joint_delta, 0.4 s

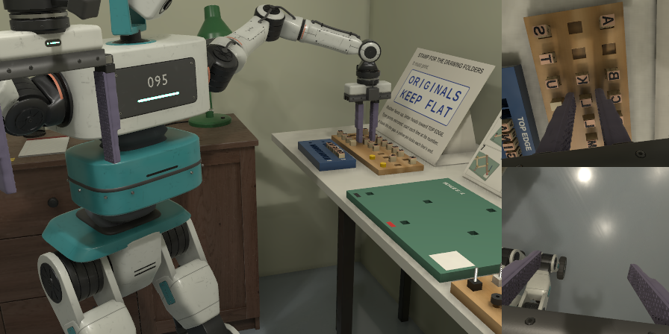R joints 152 52 -131 92 -55 102 -150, 417 -345 287, 0 0 -100, 0 -100 0, 128. L joints 50 116 -76 78 112 -72 -73, 169 726 35, 0 0 -100, 54 84 0, 30. Torso joints 305. Base. Camera 1031 -629 500, -67 67 -33, 71 70 -3

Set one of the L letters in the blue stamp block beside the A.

L500500500500500500500470 B500500500
